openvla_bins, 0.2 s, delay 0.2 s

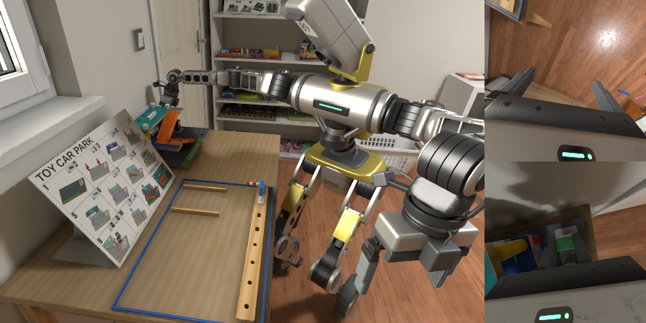R -380 -216 1391, -36 81 46, 14 -45 88, 31. L 238 180 432, -2 86 52, 99 -4 11, 110. Base. Camera 613, 2 -86 -51

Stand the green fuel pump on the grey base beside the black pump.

128 131 129 128 128 128 0 128 128 128 128 128 128 255 128 128 128
